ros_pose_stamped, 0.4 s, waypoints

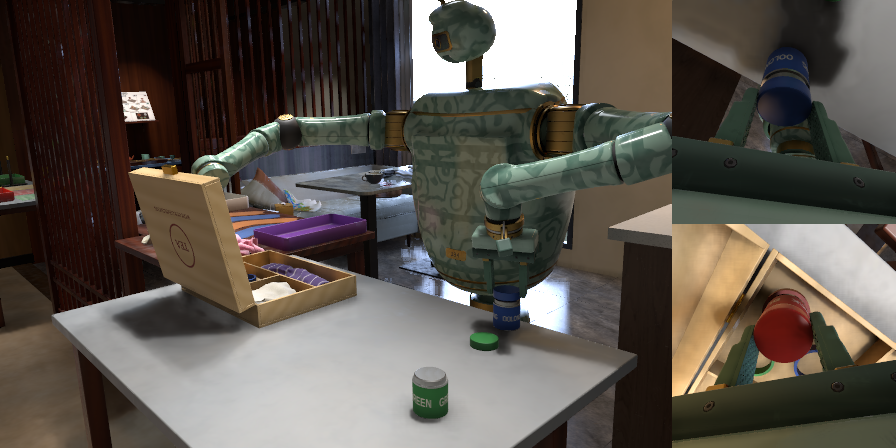R 594 -421 82, 12 -8 -99, -65 -76 -1, 50. L 283 230 79, -22 -9 -97, 37 -93 0, 50. Base. Camera 1170 835 437, -61 -77 -21, -78 63 -5
right_pose: {position: {x: 0.5945, y: -0.4208, z: 0.0824}, orientation: {x: 0.936, y: -0.346, z: 0.069, w: 0.018}}
right_gripper: {position: 0.0496}
left_pose: {position: {x: 0.2832, y: 0.2295, z: 0.0785}, orientation: {x: 0.975, y: 0.187, z: -0.117, w: 0.024}}
left_gripper: {position: 0.0499}
base: {forward: 0.0000, left: 0.0000, turn_left: 0.000}

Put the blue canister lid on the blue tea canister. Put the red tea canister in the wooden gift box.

right_pose: {position: {x: 0.5948, y: -0.4213, z: 0.0785}, orientation: {x: 0.936, y: -0.346, z: 0.069, w: 0.018}}
right_gripper: {position: 0.0397}
left_pose: {position: {x: 0.2833, y: 0.2297, z: 0.0787}, orientation: {x: 0.975, y: 0.187, z: -0.117, w: 0.024}}
left_gripper: {position: 0.0401}
base: {forward: -0.0001, left: 0.0000, turn_left: 0.000}
